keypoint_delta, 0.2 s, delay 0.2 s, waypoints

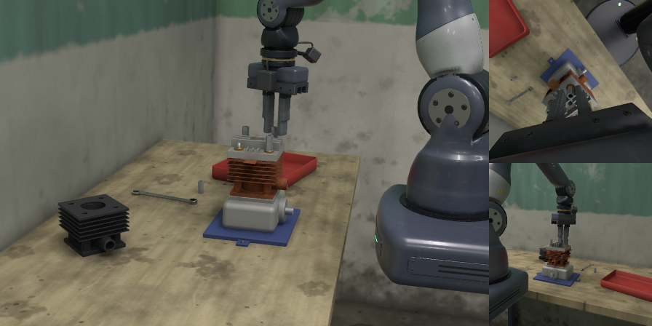R 68 285 1250, 0 100 0, 79 0 -62, 21. Base. Camera 1238, 1 27 96, 100 -3 0

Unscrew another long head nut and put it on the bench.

R500500499529499517471500486 B500500500
